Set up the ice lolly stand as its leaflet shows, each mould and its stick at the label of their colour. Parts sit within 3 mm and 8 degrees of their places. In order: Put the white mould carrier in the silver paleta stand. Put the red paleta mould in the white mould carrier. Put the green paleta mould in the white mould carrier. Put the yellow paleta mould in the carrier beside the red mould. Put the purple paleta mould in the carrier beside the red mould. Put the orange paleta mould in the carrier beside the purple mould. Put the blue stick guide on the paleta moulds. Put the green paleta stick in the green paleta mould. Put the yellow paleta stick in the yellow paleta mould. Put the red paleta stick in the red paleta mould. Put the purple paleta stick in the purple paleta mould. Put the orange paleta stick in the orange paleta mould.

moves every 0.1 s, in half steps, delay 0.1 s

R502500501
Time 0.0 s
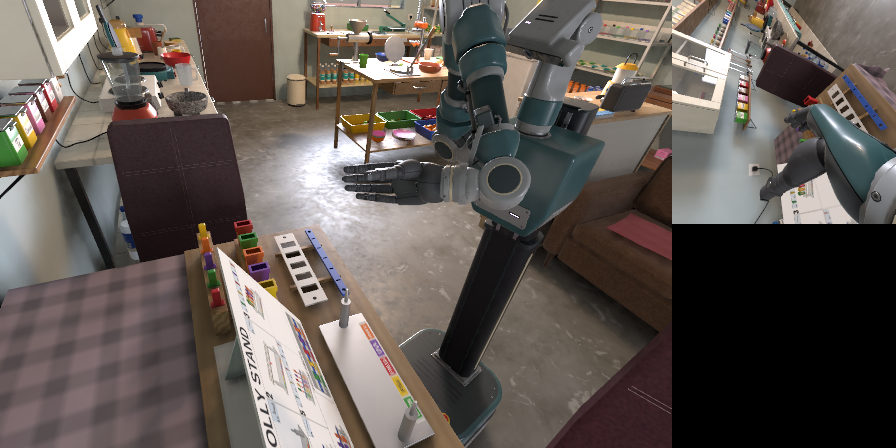C534 R516563386402496479479542588096t515488623i521606624m504606625r487607622l472604602e561505433

R502496501
R502486501e498488499
R504474500e499476497
R504462500e499464497
R504454500e500458500
R502442501e502452507
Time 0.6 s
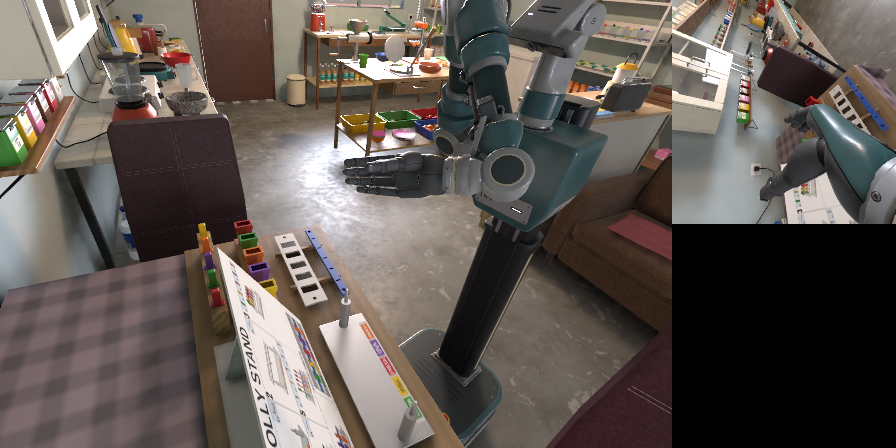C534 R516558386402496479479542588096t515488623i521606624m504606625r487607622l472604602e561501433

R502446501e500454504
R504454501e500456500
R504458500e499458497
R503460499e499460497
R502458501e498460499
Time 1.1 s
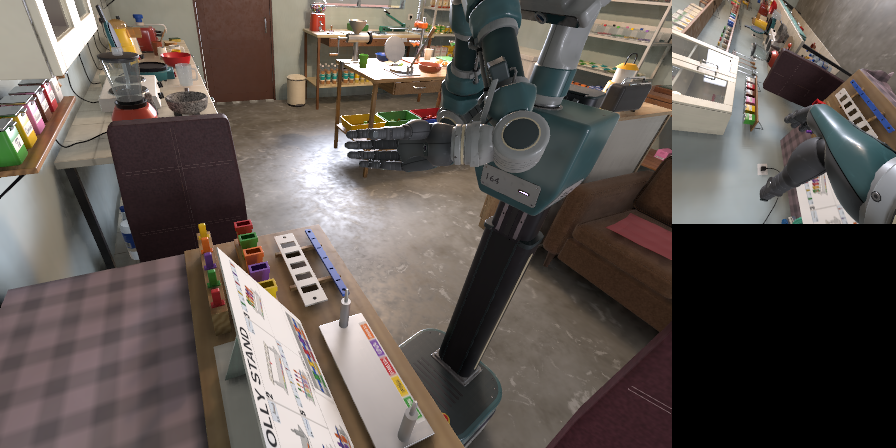C534 R516547386402496479479542588096t515488623i521606624m504606625r487607622l472604602e561489434

R502458501e499460497
R504456501e499458497
R504456501e499458497
R504456501e499458497
R503456499e499458497
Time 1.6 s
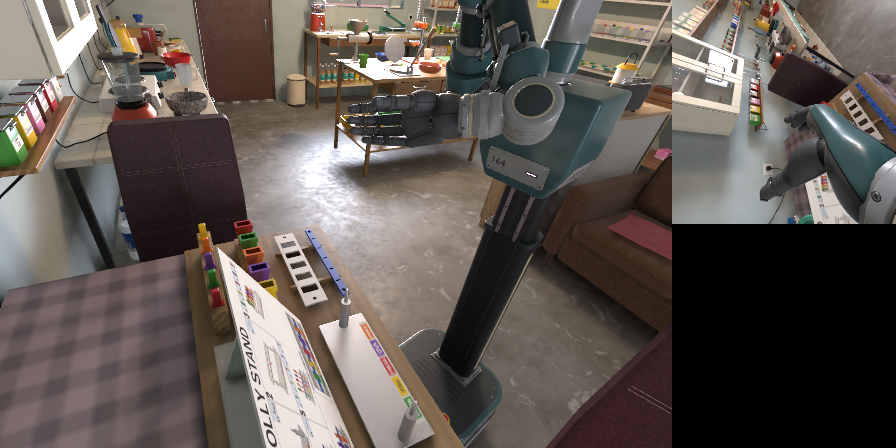C534 R516535386402496479479542588096t515488623i521606624m504606625r487607622l472604602e561478434

R503456499e499458497
R504456500e501458498
R504458501e499458497
R504460501e500458496
R502468501e496460492
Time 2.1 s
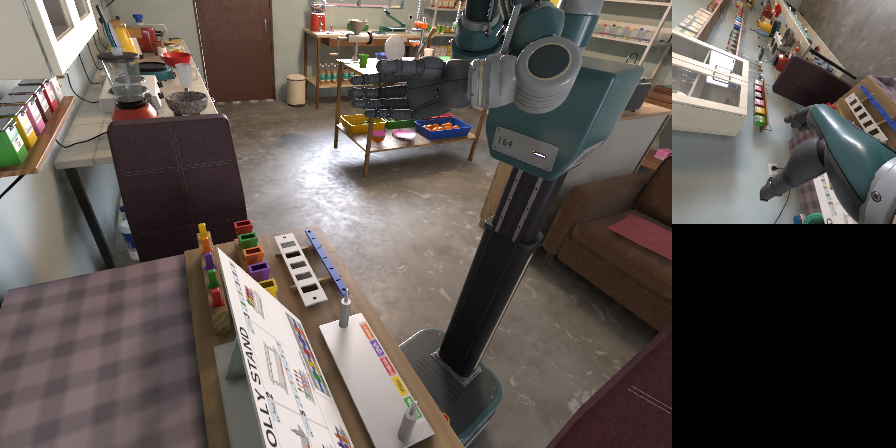C534 R516524386402496479479542588096t515488623i521606624m504606625r487607622l472604602e561467434

R503478499e496474492
hold
hold
R504498501
hold
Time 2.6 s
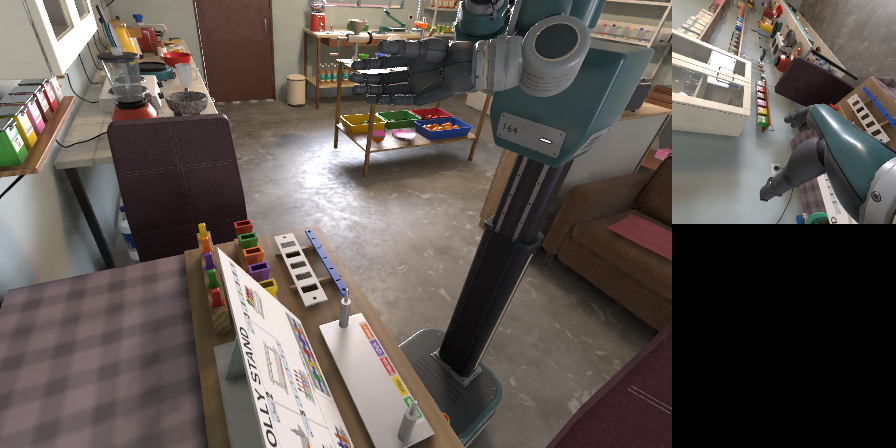C534 R516519386402496479479542588096t515488623i521606624m504606625r487607622l472604602e561461432

hold
hold
Rr500498500
Ri501500500m501500500r500475500l501490505
Ri502500500m502500500r501445484l504460505
Rr502441459l507438483
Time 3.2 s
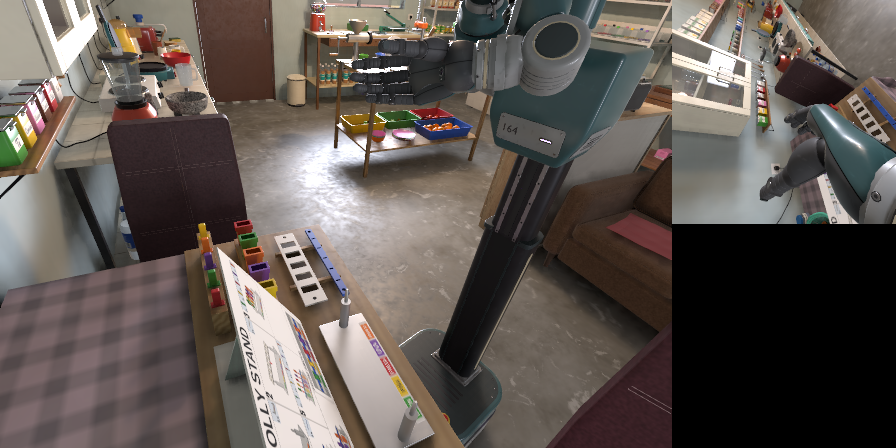C534 R516519386402496479479542588096t515488623i522605624m504606625r487591622l472599605e561461433

Ri502500500r502462446l506448457
Rr501487462l503475456
Rr501498484l500498475
Rr501500496l500501491
Rl500501497
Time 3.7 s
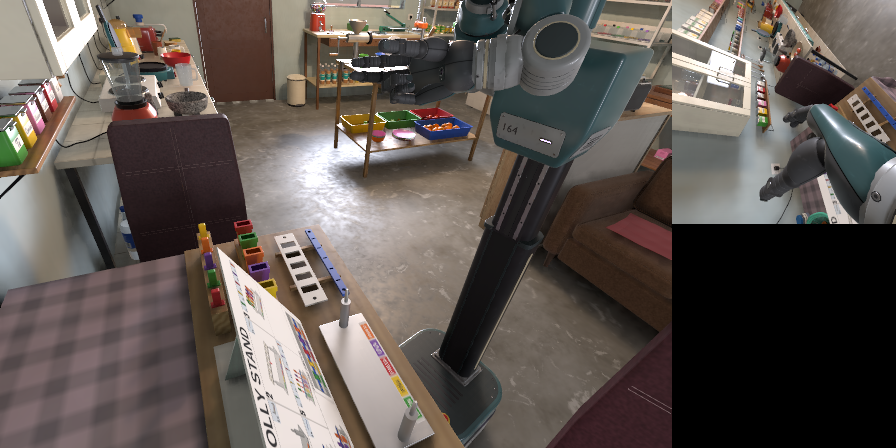C534 R516519386402496479479542588096t515488623i524605624m506606625r490540568l478539563e561461433

R503500499
R503506497498498495500l501500498
R502514494497498490500
R503522493496496483500
R503530486493494478500
R504534482491492473500
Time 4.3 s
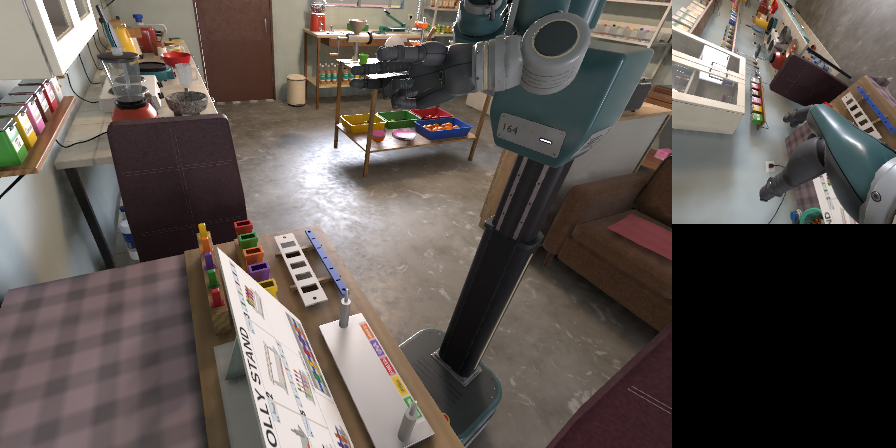C534 R515521385402500478481544588096t515488623i524605624m506606625r491540566l479539560e559462433

R508540479488492468500
R511544476485492465500
R512548473483490460500
R516550468481488454500
R520548463476488450500e428532527
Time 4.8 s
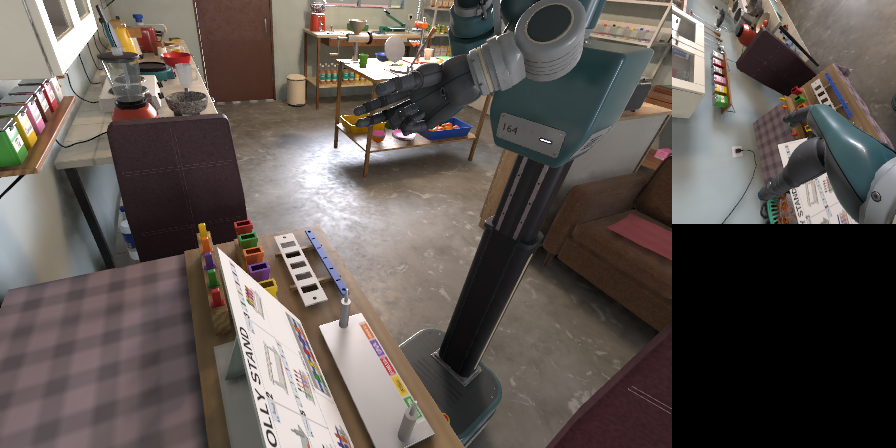C534 R517534379409527469490559580096t515488623i524605624m506606625r491540566l479539559e548465437

R524542458473488447500e424538532
R528536455470488444500e423542535
R528528453464490442500e423548540
R527516450460492442500e421554545
R522500446454492440500e424562551
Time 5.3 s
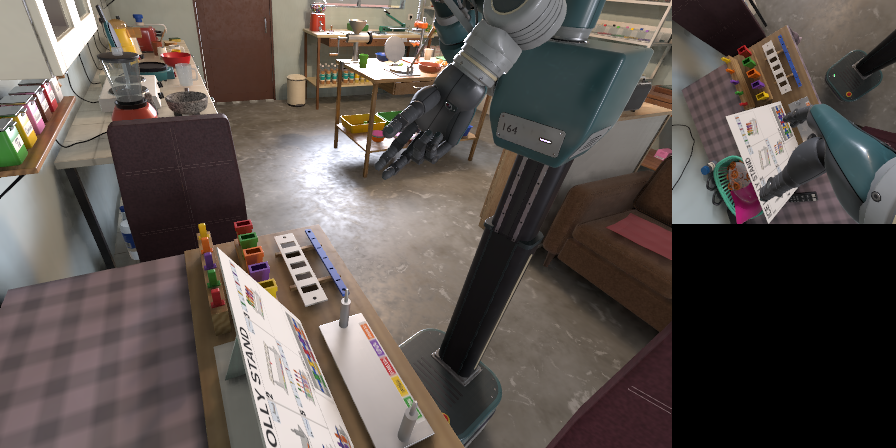C534 R523545367433555450516576563096t515488623i524605624m506606625r491540566l479539559e530474445

R516484446450494439500e425570558
R508468445444498439500e426582562
R508452445438500436500e431592560
R514440445439498435500e441596549
R523434449442496438500e451598533
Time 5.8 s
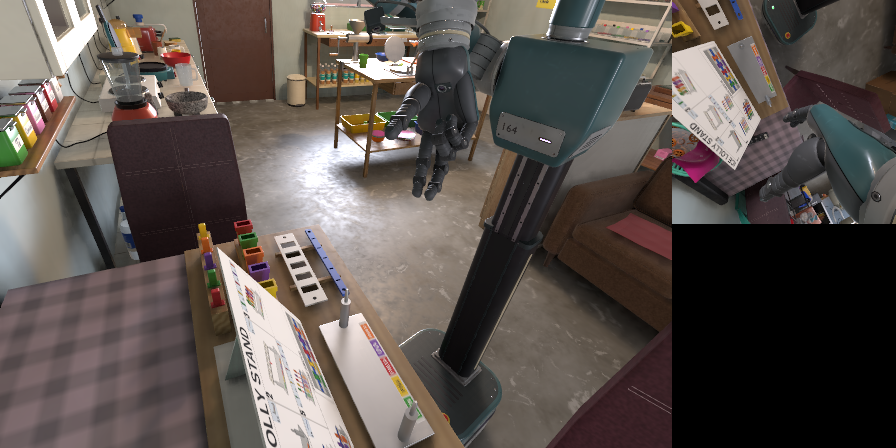C534 R527541352465553422558577527096t515488623i524605624m506606625r491540566l479539559e511492458

R528426455445496441500e461598520
R522418463447498442500e467602515
R505412476447500442500e474602514
R490412488447502442500e479604516
R489420500448502444500e486602514
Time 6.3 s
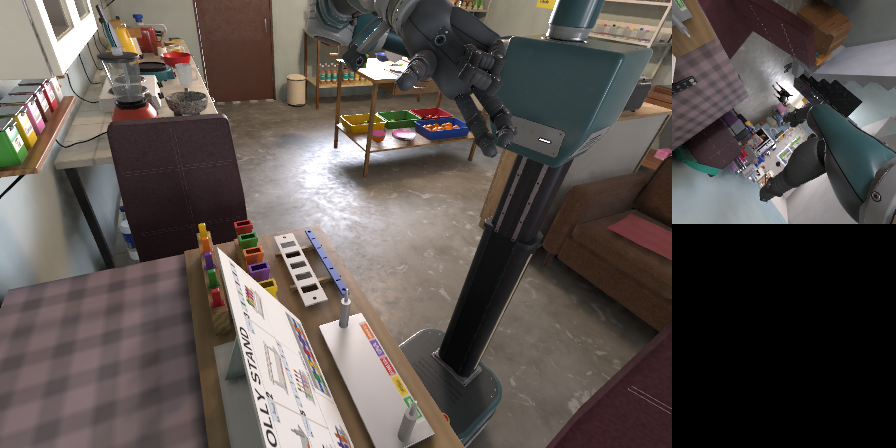C534 R532520341488522403591542498096t515488623i524605624m506606625r491540566l479539559e502516464

R503434510452498450500
R516448519454494457500
R523454525453494459500
R513460535455500460500
R495464543460506459500e519610511
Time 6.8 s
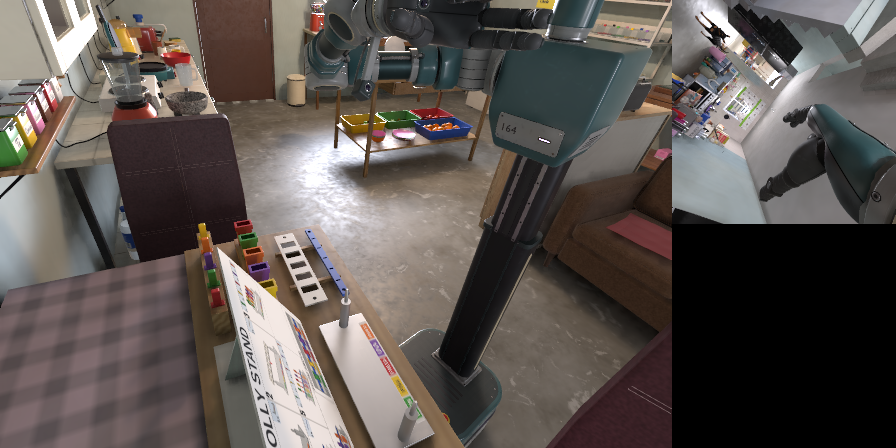C534 R532503344491486401600497491096t515488623i524605624m506606625r491540566l479539559e500541467

R477470549462510458500e526608516
R460478556465514457500e532606516
R448490560470520459500e539606521
R438504564476526461500e546602526
R432516569480528461500e553596530
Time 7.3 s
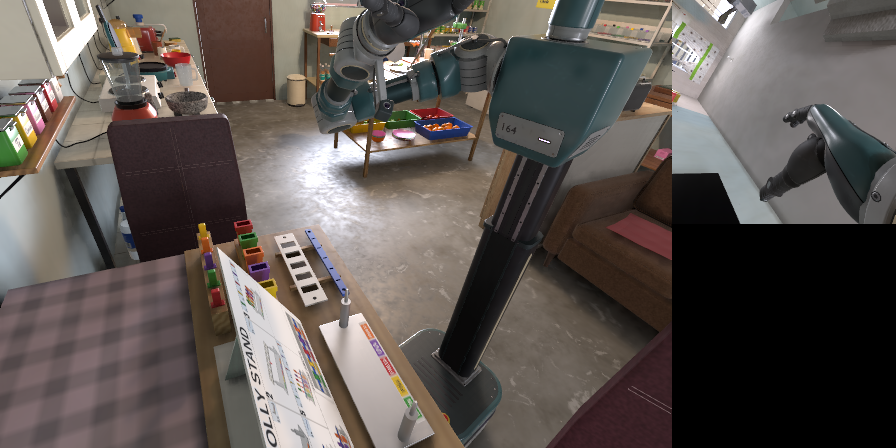C534 R522495358470463412590458488096t515488623i524605624m506606625r491540566l479539559e507567472

R426528573485530460500
R425540575491532462500
R429552576496534464500e566580540
R435562578500534466500
R441572578506532468500e573568544
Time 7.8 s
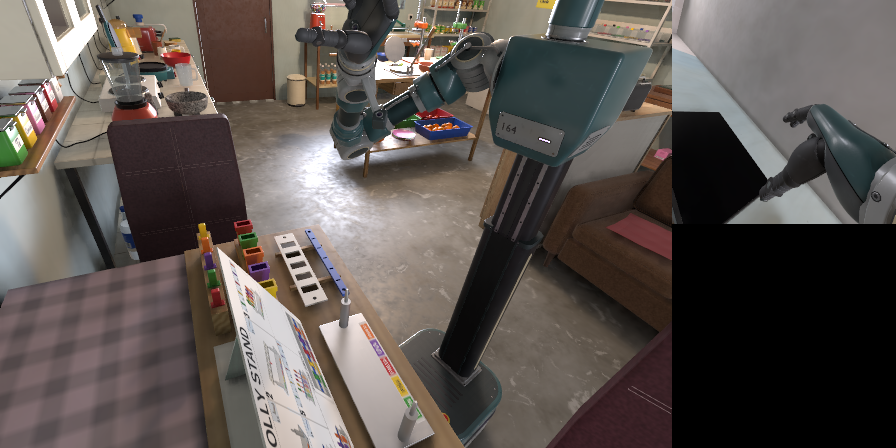C534 R501504377437470428565429472096t515488623i524605624m506606625r491540566l479539559e520587482

R448576581509532471500e571554550
R457578582512530473500e573546551
R464580579517528472500e574538549
R472586575517524470500e574532549
R478594571517520466500e571526550
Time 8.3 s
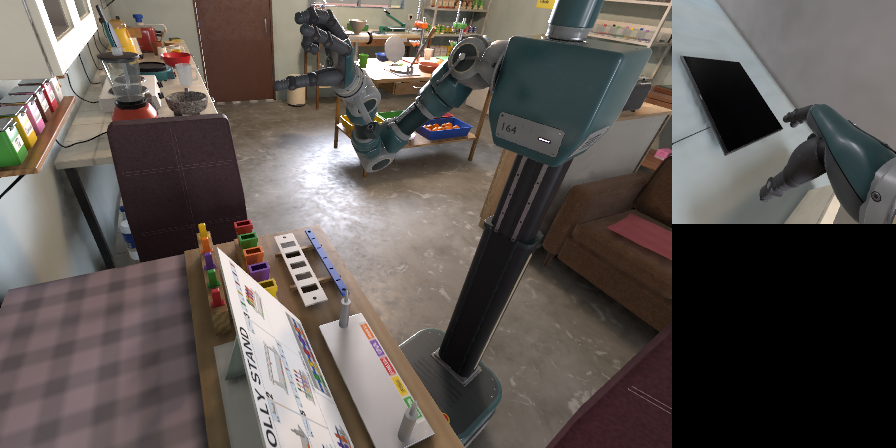C534 R486525399416496447534420452096t515488623i524605624m506606625r491540566l479539559e538600495

R480606565515518459500e569518549
R482614560511516448500e565510548
R485622556505514442500e564506547
R491622559501516439500e560502546
R497618561501518441500e555498542
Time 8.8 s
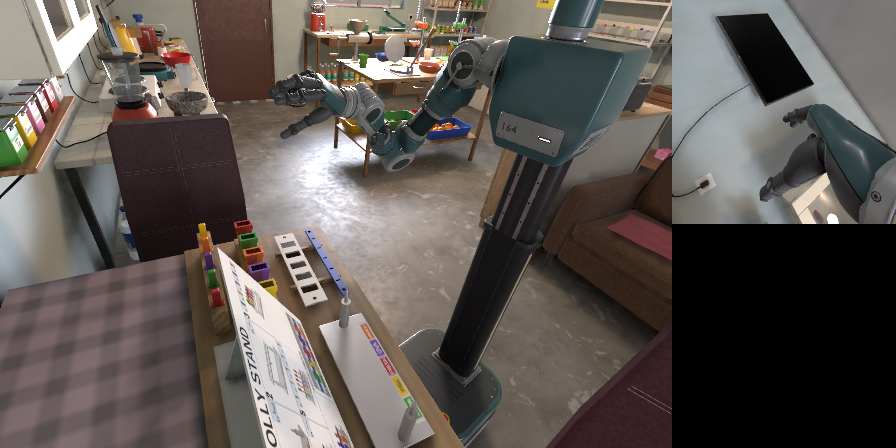C534 R480551415414531459499420440096t515488623i524605624m506606625r491540566l479539559e556604507

R503610561499520444500e551494540
R508602558498522448500e548490537
R513590558498522454500e544488536
R515578557498522459500e541486532
R518570554499520463500e536488530
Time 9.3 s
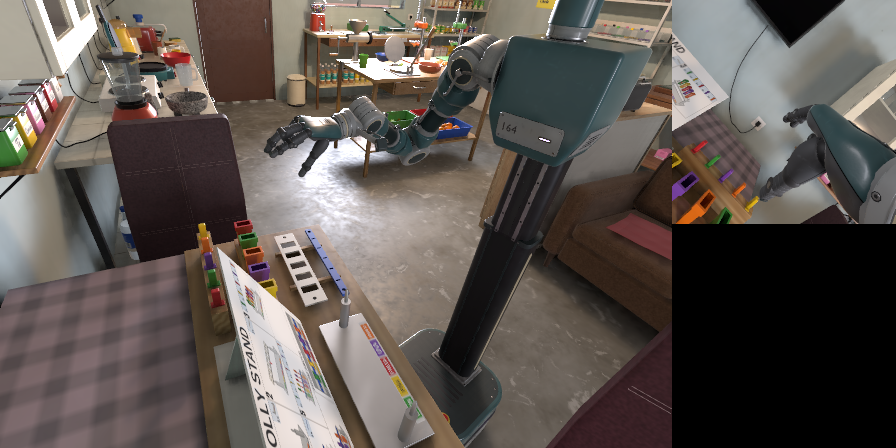C534 R481584433436572472448433447096t515488623i524605624m506606625r491540566l479539559e569603517

R518560549499520468500e531486526
R518552543500518472500e526488522
R516542538500516477500e523488519
R516536532501514481500e519488518
R514528526501512485500e514490514
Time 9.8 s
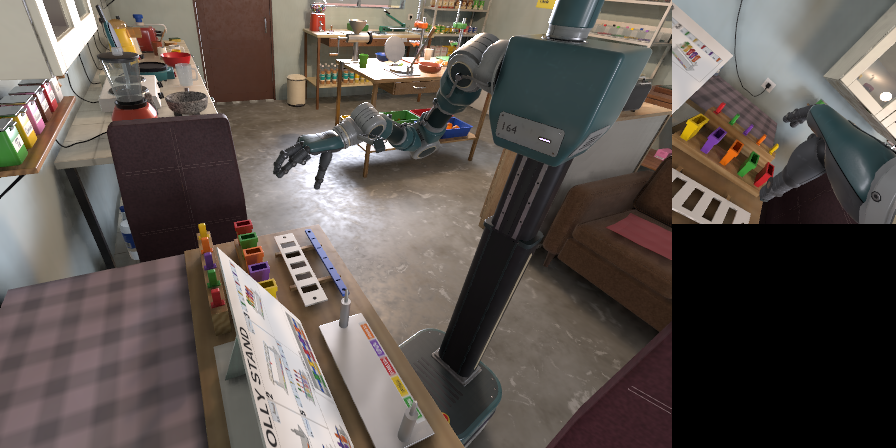C534 R486600446455587480424450458096t515488623i524605624m506606625r491540566l479539559e577600523

R509520521502508490500e510492512
R506512513500506494500e505494508
R504506506e502496505
R504502500501502498500e501498503
Re499498502
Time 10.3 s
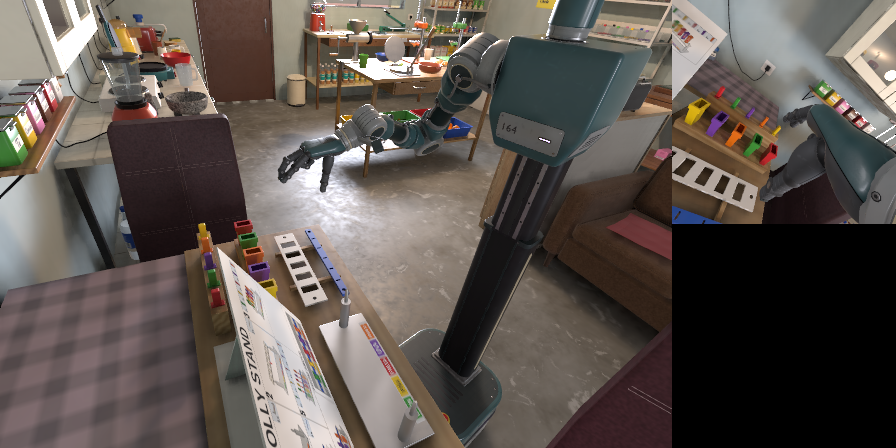C534 R488605451461590483417457464096t515488623i524605624m506606625r491540566l479539559e580599526

hold
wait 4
R503498497
hold
hold
hold
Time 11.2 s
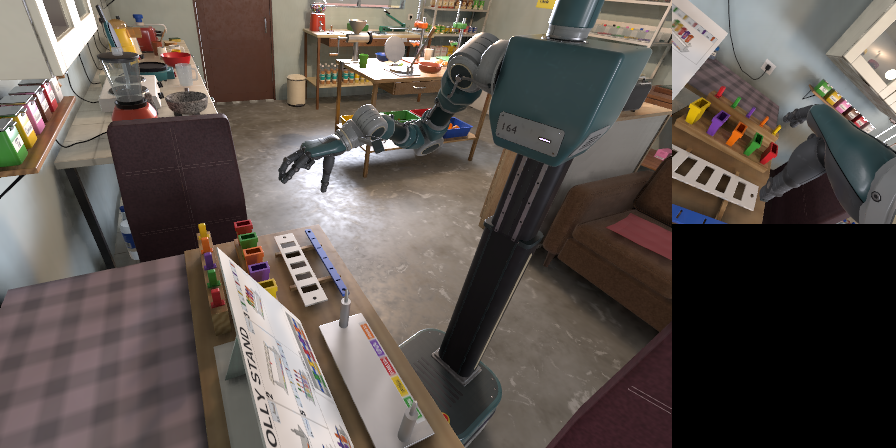C534 R488605450461591483417458464096t515488623i524605624m506606625r491540566l479539559e580599525

R500510487503500493500t500504501i500493501m500496500
R497524473508500484500t500510501i500487501m500490500
R495540457512500474500t500511501i500486501m500488500
R494552449514500467500t500513500i500489500m500488500
R493566444516500463500t500510500i500496500m500489500
